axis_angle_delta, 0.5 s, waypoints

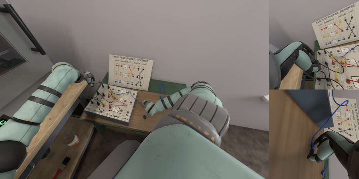R 265 -456 18, -10 -45 -89, 98 -21 0, 10, tips 14 23 90, 14 55 91, 6 37 62. L 529 -191 288, -16 -26 -95, -85 53 0, 11, tips 14 -22 90, 14 -57 92, 6 -36 62. Base. Head -46 46. Camera 85 -61 699, 43 -50 -75, -72 -69 5

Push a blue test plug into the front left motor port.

right position: 0.1 0.1 -0.2; gripper: 0.1; thumb: 0.0 0.5 0.0; index: 0.0 -0.9 0.0; middle: 0.0 0.0 0.0
left position: 0.0 0.0 0.1; gripper: 1.2; thumb: 0.0 0.0 0.0; index: 0.0 0.0 0.0; middle: 0.0 0.0 0.0
base: 0.0 0.0 0.0
head: 0.1 0.0
